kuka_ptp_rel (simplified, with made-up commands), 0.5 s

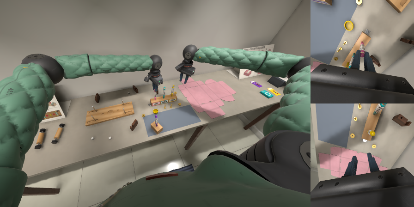R joints 84 70 -90 113 -95 85 104, 689 -425 206, 0 0 -100, 87 49 0, 31. L joints 89 8 -100 93 88 -80 -166, 704 -207 169, 0 0 -100, 94 34 0, 13. Torso joints 716. Base. Head -17 49. Camera 139 -30 692, 62 -19 -76, -30 -95 0

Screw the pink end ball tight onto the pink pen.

R: PTP_REL {A1 -0.30, A2 -0.03, A3 -0.17, A4 -0.04, A5 -0.29, A6 -0.38, A7 0.02}
L: PTP_REL {A1 -0.96, A2 0.05, A3 0.56, A4 -0.02, A5 -1.02, A6 -0.54, A7 40.90}
L: GRIP(23.9)
SET_torso({t1 4.9})
